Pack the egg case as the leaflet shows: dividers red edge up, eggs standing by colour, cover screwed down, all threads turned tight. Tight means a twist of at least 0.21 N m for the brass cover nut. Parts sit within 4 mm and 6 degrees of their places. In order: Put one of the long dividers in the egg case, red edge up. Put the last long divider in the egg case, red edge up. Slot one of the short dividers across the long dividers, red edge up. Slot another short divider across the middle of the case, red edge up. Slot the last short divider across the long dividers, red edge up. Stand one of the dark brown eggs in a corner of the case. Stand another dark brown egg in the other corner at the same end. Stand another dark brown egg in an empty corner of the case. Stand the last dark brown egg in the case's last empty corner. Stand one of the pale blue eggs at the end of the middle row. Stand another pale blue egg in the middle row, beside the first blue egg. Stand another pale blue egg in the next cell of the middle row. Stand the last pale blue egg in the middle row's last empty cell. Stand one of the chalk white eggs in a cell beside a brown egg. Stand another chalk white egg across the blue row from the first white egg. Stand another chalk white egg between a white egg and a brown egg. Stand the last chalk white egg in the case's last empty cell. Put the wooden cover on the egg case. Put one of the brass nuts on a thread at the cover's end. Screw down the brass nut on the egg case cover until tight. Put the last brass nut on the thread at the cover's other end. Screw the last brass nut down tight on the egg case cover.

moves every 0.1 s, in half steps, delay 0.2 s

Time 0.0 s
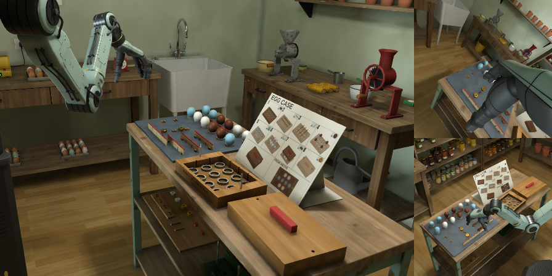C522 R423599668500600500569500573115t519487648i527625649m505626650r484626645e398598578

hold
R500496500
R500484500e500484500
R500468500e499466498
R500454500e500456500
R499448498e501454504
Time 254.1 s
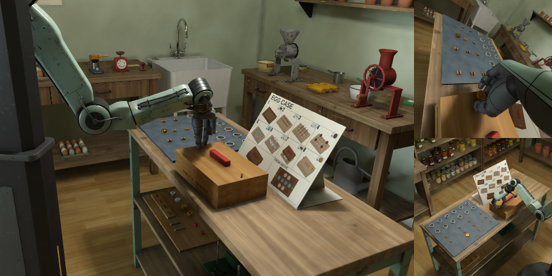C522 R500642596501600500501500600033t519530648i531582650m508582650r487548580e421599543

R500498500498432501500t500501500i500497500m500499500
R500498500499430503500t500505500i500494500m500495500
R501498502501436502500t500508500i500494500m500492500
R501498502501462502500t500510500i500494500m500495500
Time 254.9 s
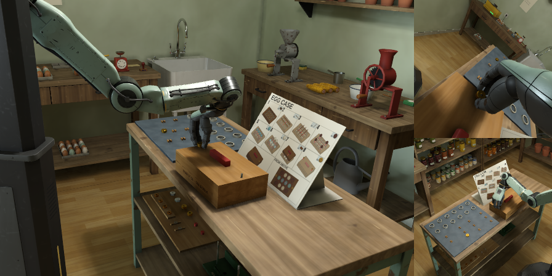C522 R500642596500600500440500580020t519535649i531575650m508575650r487548580e440585550

R500498500500506500500t504535485i497483493m499484492
R500498500500530500500t504536485i497481493m499482492r500500496
R498498501500554500500
R498498501499566498500r500500497
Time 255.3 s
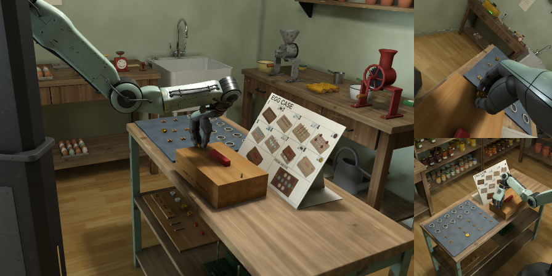C522 R500642596500600500449500586017t520538648i530574650m507574649r487548575e438587548

R500498500499568498500r500501497
R500498500502568499500
R500498500502568499500r500501497
R500498500499568498500
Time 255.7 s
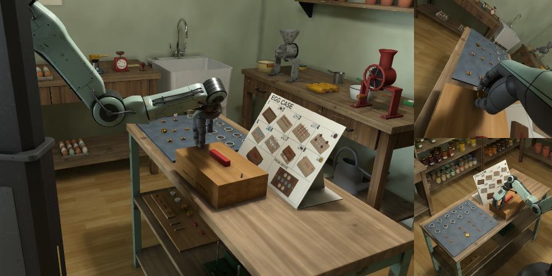C522 R500642596500600500498500600017t519537648i530574650m507573649r487549571e424597543

R500498500499568498500r500501497
R500498500499568498500
R500498500500568500500
R500498500500566500500r500501499
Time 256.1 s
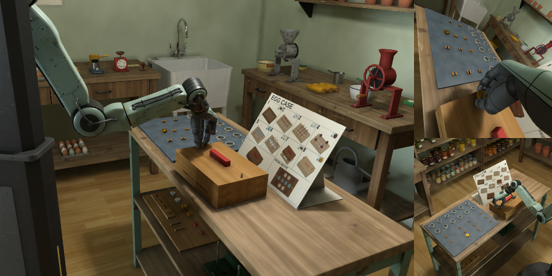C522 R500642596500600500548501587017t519537648i530574650m507573649r487550568e410604542

R500498500499564498500
R500498500499564498500
R500498500500562500500
R500498500500562500500
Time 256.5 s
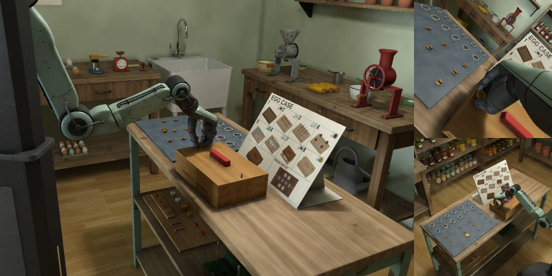C522 R500642596500600500585500553017t519537648i530574650m507573649r487551567e401607542

R500498500499562498500
R500498500498562501500
R502498499498566501500
R501500497500568500500
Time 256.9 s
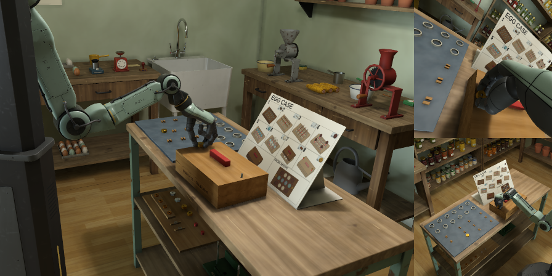C522 R500642596500600500600500508017t519538648i530574650m507573649r487551567e400607545

R499498498500568500500
R499498498498568501500
R500500500498568501500
R499498498498568501500
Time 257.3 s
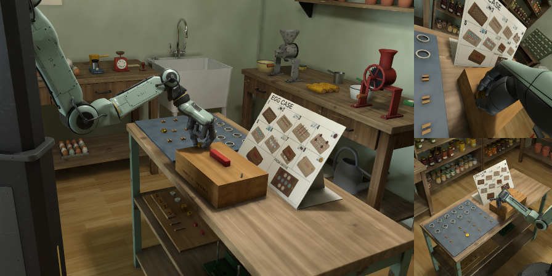C522 R500642596500600500587500451017t519537648i530573650m507573649r487551567e404604553

R499498498499566503500
R499498498499554503500t501519494i499490497m500492497
R499498498500532500500t499500500i500499500m500499500
R499498498500514500500t500499500i500501500m500501500
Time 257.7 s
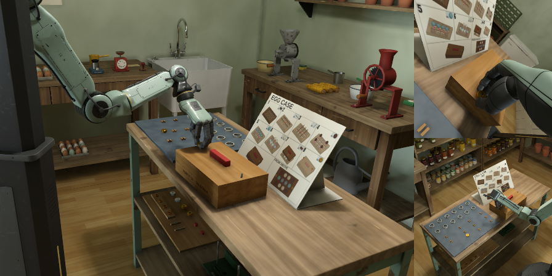C522 R500642596500600500557500418018t519537648i531574650m507574650r487551567e413597563

hold
Rt501501500i499501500m500501500
Rt500500499i500501500m500501500
Rt500497500i500505500m500505500r500500501
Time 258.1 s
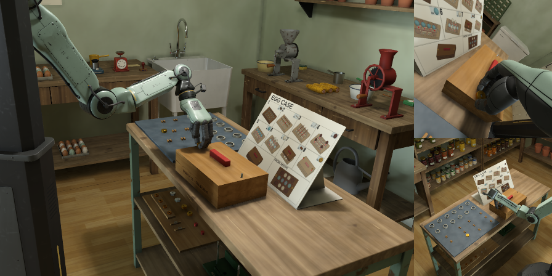C522 R500642596500600500554500416022t519534649i531575650m507575650r487551567e415596564

Rt500494500i500508500m500507500r500498506
R500500500500478500500t500495500i500506500m501506500
R500500500500448500500t500498500r500499506
R497500499500432500500r500499506
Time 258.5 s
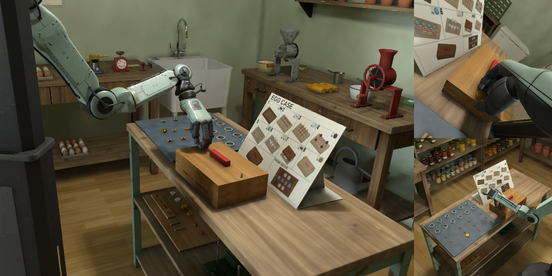C522 R500642596500600500560500420033t519529649i531582650m507581650r487550572e414597563

R497500499502430499500r500499506
R500500500502430499500
R500500500500430500500
R500500500502430499500r500500501
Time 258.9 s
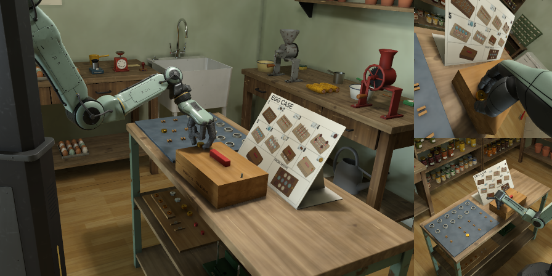C522 R500642596499600499594501467034t519530649i531583650m508582650r487548579e404604553

R500498500502432499500
R500498500501434497500
R500500500502436499500
R499500498502436499500
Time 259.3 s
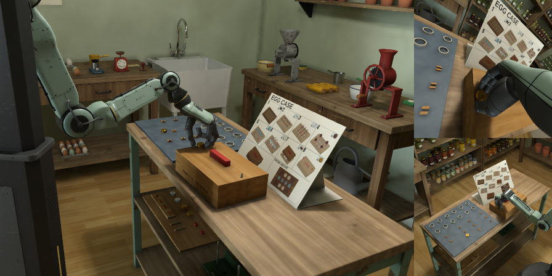C522 R500642596500600499599500512034t519530649i531582650m508582650r487548580e400607545

R502500499502436499500
R500500500502436499500
R500498500503438501500
R500500500501436502500
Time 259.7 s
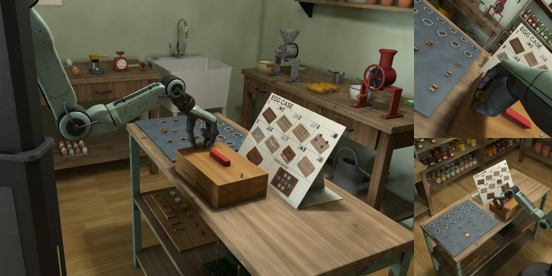C522 R500642596500600499582500558034t519530649i531582650m508582650r487548580e402607542

R502500499500434500500
R502500499503432501500
R502498499503432501500
R502498499501430502500
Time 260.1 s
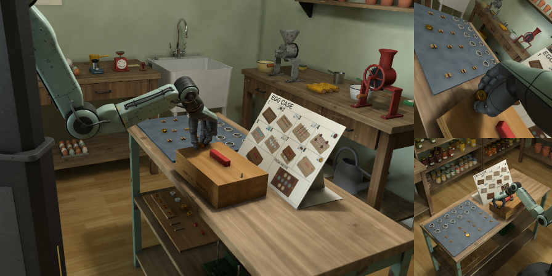C522 R500642596501600500538500593034t519530649i531582650m508582650r487548580e411604542

R500498500501430502500
R500498500501430502500
R500500500501430502500
R501498502499432503500t500503500i500497500m500498500
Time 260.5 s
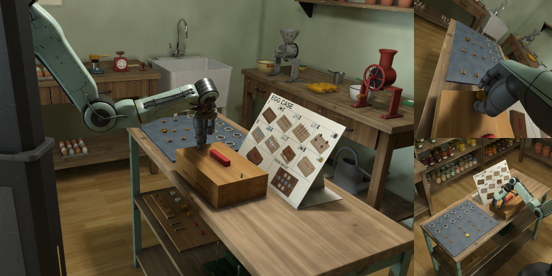C522 R500642596501600500491500600034t519530649i531582650m508582650r487548580e425597544

R501498502498432501500t500506500i500493500m500494500
R501498502500440500500t500509500i500494500m500491500
R500498500501466502500t500505500i500494500m500495500
Rt500499500i500495500m500495500
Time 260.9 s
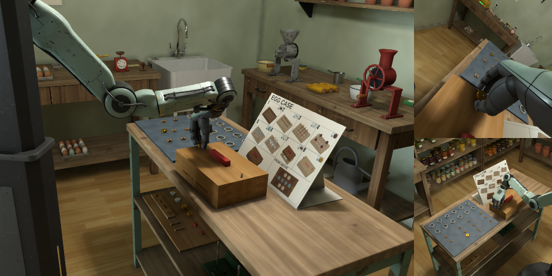C522 R500642596501600500444500583023t519535649i531577650m508577650r487548580e439586549

Rt500509497i499494498m500496498r500500499
Rt502523492i498489496m499490495r500500497
Rt504536485i497484493m499485492r500500496
R500498500500508500500t504536485i498483493m499484492
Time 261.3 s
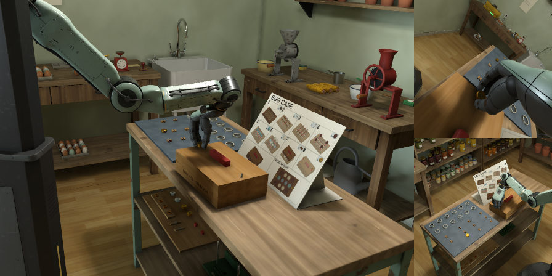C522 R500642596500600500441500580019t520536648i530574650m508574649r487548579e440585550

R498498501500534500500r500500497
R498498501499558498500i497482494r500500497
R498498501499568498500r500500497
R498498501500570500500r500501497
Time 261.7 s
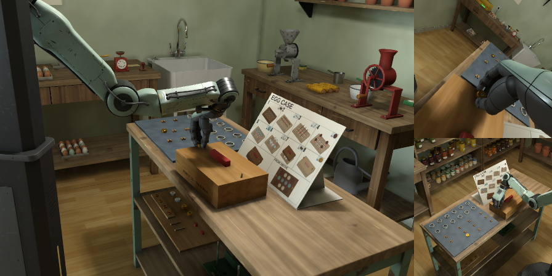C522 R500642596500600500462500592017t519538648i531574649m508574649r487549574e434590547

R500498500500568500500r500501497
R500498500500568500500
R500498500501568497500r500501497
R500498500501568497500
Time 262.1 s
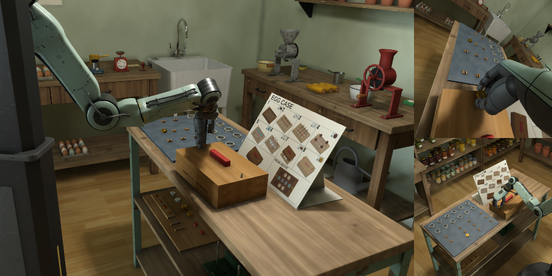C522 R500642596499600499514501599017t519538648i530574650m507574649r487549571e420600543

R500498500499568498500
R501498502499566498500r500501498
R500498500500566500500
R500498500500564500500
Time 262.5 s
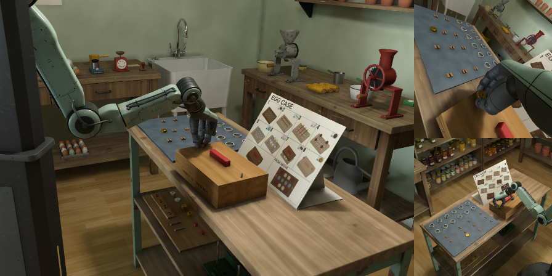C522 R500642596500600500562500579017t519538648i530574650m507574649r487551568e406605541

R500498500499562498500
R500498500499562498500
R500498500498562501500
R502498499498562501500
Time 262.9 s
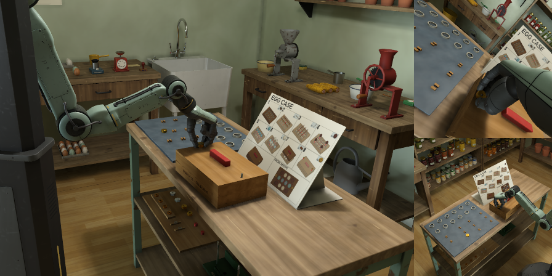C522 R500642596500600500591500540017t519538648i530574650m507574649r487551567e400607542

R502498499500564500500
R500498500500566500500
R500500500498566501500
R502498499498568501500
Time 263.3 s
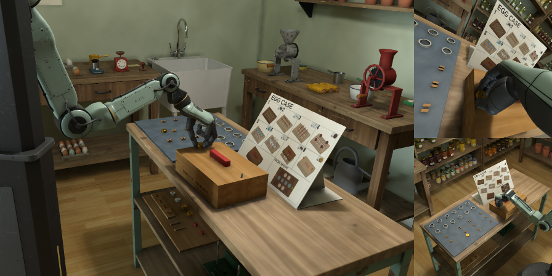C522 R500642596500600501600500492017t519538648i530574650m507574649r487551567e400606547

R501498497498568501500
R501498497498568501500
R501498497499568503500
R501498497501568502500t503531489i498484494m500486494r500501500
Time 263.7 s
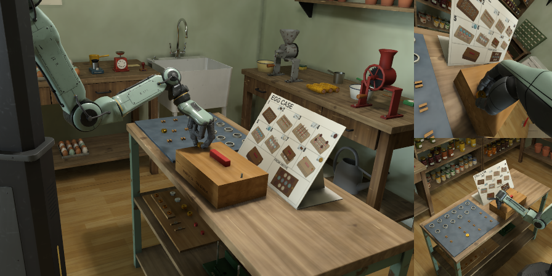C522 R500642596501600500582500443017t519538648i530574650m507574649r487551567e407602556

R501498497499552503500t501515496i499493498m500494498
R499498498499528503500t501500500i500501500m499500500r500499500
R499498498501512502500t501500500m499500500r500499500
Rt501500499i500502500m500501499
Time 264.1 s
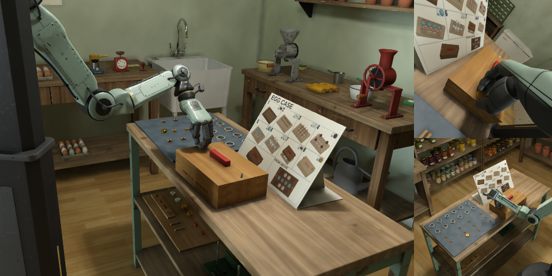C522 R500642596500600500555500416020t519536648i531575650m507575650r487551567e414597564

hold
Rt501500499i500502500m500502500
Rt500496500i500506500m500506501r500500502
R500502500498496501500t501495500m500507501r500499506
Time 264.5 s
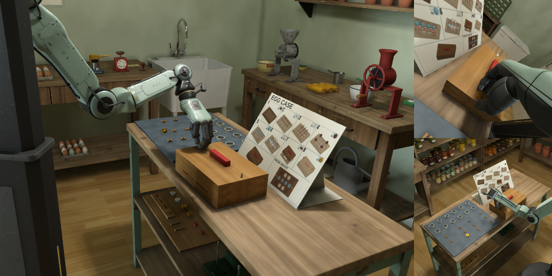C522 R500642596500600500554500416023t519534648i531576650m507576649r487551567e415596564

R500502500500470500500m501505501r500497508
R497500499500444500500t500498501m501502500r500497508
R497498499500432500500t500500501i500501500r500499506
R497500499500430500500r500500504
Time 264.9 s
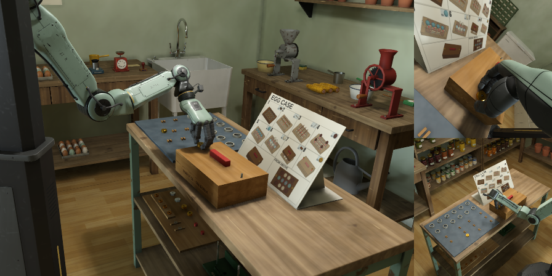C522 R500642596500600500571500430034t520529648i531582650m508582650r487548575e411600560

R499500498502430499500
R500500500502430499500r500500502
R500500500502430499500
R500500500502432499500
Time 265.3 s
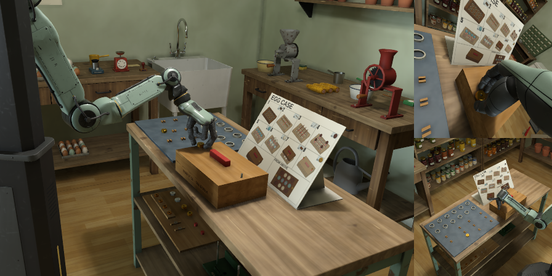C522 R500642596499600499597501476034t520530649i531582650m508582650r487548579e402605550

R500500500501434497500
R500500500502436499500
R499500498502436499500
R500500500502436499500
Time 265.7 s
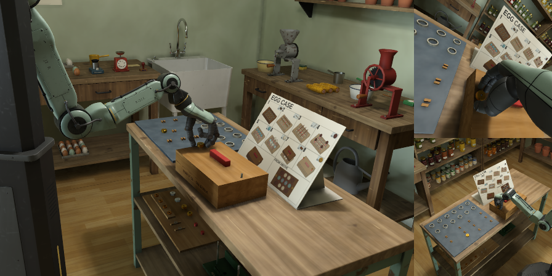C522 R500642596500600499596501527034t520530649i531582650m508582650r487548580e400607544

R500500500502438499500
R502500499503438501500
R499500498501436502500
R500500500500434500500
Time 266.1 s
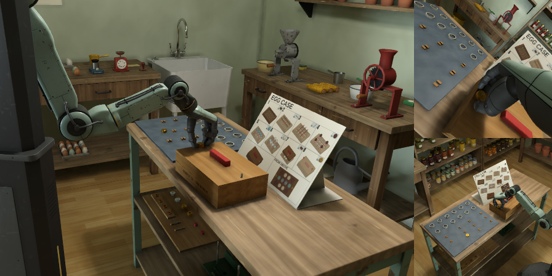C522 R500642596500600499573500569033t520530649i531582650m508582650r487548580e404606542

R500500500501432502500
R502500499501430502500
R502500499501430502500
R500500500501432502500
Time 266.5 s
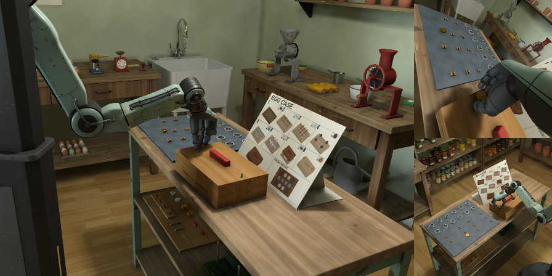C522 R500642596501600499529500596033t520530649i531582650m508582650r487548580e415602542

R500500500501430502500
R500500500501430502500
R502500499501430502500t499504500i500497500m500497500
R502500499499430503500t499506500i500493500m500493500
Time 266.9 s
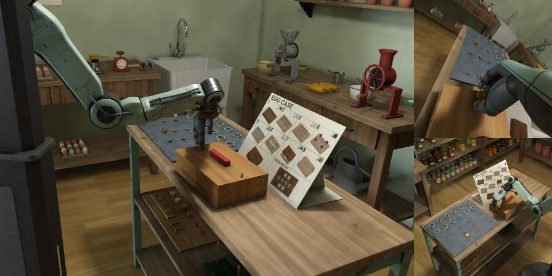C522 R500642596501600500469500595033t520530649i531582650m508582650r487548580e429594545

R500498500499444503500m500490500
R498498501501472502500t499505500i500495500m500495500
Rt500505500i500495500m500500499
Rt501512496i499494498m500495497r500500498
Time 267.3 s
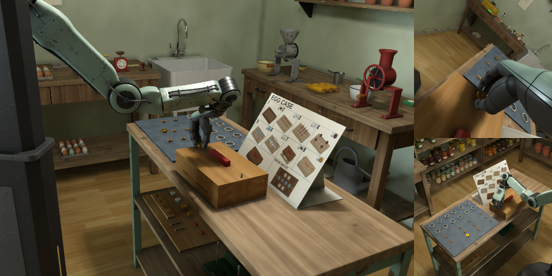C522 R500642596500600501440500580022t520535649i531576650m508575650r487548580e440585550

Rt502523492i498489496m499489495r500500496
Rt503527490i498488495m499487495
R501500502498512501500t504529489i498487495m499486494r500500496
R500500500500538500500t503525491i498489496m500488495r500500497
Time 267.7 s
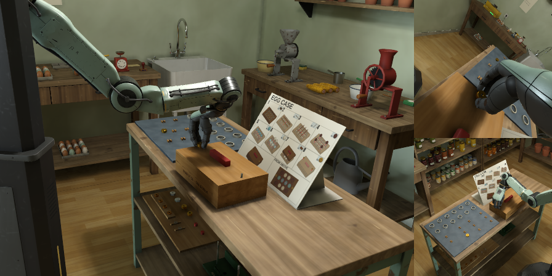C522 R500642596500600500441500580018t519537648i531574650m508575649r487548577e440585550

R498498501499556498500t503526490i498488496m500488495r500500497
R498498501499562498500t503530488i498486495m499486494r500501497
R500500500500562500500t504533486i497484494m499484493r500501497
R500500500502562499500t505535486m499483493r500501497
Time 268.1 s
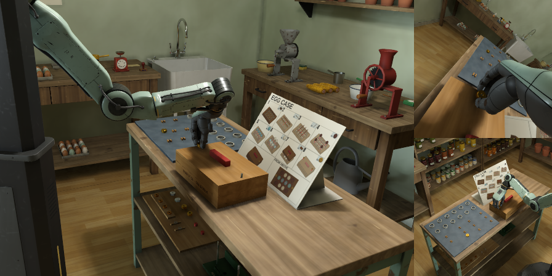C522 R500642596500600499474501596018t519538648i531574649m508574649r487548573e431593545

R501498502502562499500i497483494r500501497
R501498502500562500500r500501497
R501500502499550498500
R500498500499524498500t505535485i497484494r500502499
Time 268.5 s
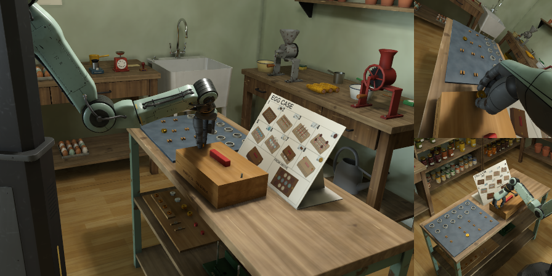C522 R500642596499600500521500598017t519538648i531573649m508574649r487550569e418601542

hold
Rt505531487i497486495m500485493r500501499
Rt506535485i496484494m499483492
R501498502500514500500m499483492
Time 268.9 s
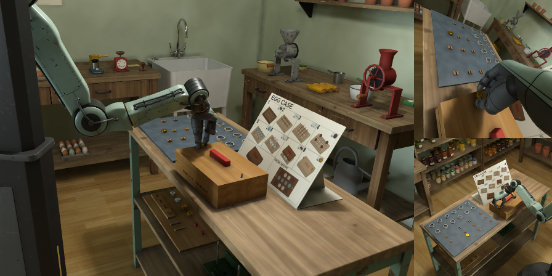C522 R500642596500600500532500595017t519538648i532573649m508574649r487552568e414602542

R501500502500542500500
R500500500500562500500
R500498500500568500500
R502498499499558498500t505529489i498486495m500486494
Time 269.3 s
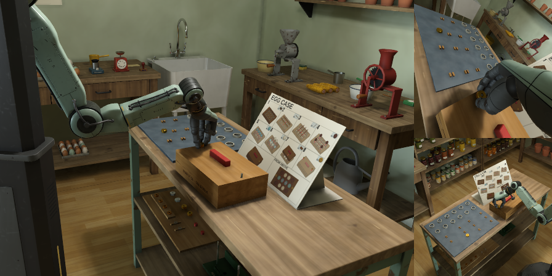C522 R500642596499600500556500583017t518538648i530574649m507574649r487552567e408605541

R502498499499530498500t506528490i498487496
Rt508532488i498486495m500484493
Rt509535486i497485494m499482492
Rt510535485
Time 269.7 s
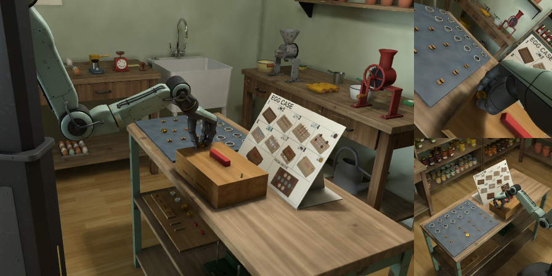C522 R500642596500600500576500565017t516538648i531573649m508575650r487552567e403606541

R502498499500510500500
R502498499500536500500
R502498499500546500500
R504498499498528501500
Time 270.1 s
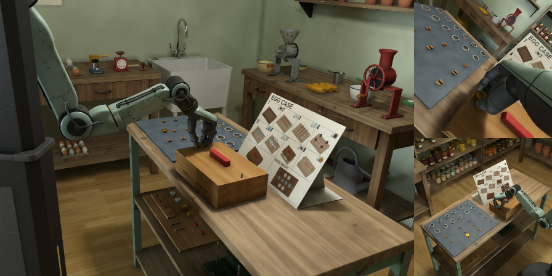C522 R500642596500600500585500552017t515538648i531573649m507575649r487552567e401607542

R504498499498510501500
Rt513534486i497484494
hold
R502498499499506498500
